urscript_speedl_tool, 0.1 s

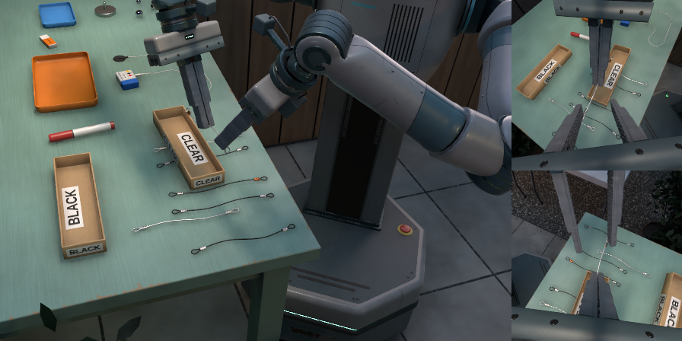R -55 601 841, 28 89 -36, -79 0 -61, 1. L -2 587 793, -46 84 29, 53 0 85, 56. Camera 741, 4 65 76, 100 -6 0

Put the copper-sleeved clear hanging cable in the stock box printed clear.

speedl(in_tool([-0.101, -0.017, -0.038, -0.05, -0.16, 0.40]), a=5) # right
rq_move(255) # right
speedl(in_tool([-0.037, 0.037, -0.151, 0.00, 0.00, 0.00]), a=5) # left
rq_move(144) # left
